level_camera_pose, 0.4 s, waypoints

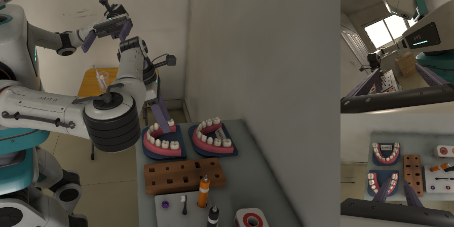R -3 537 666, 34 94 1, 1 1 -100, 46. L -218 360 869, -6 7 -100, -95 31 8, 128. Base. Camera 690, 1 60 80, 100 -2 0
R499634417534594501501501400046 L445590467494507400405531508128 B500500500

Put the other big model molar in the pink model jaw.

R495629414534594500500500400046
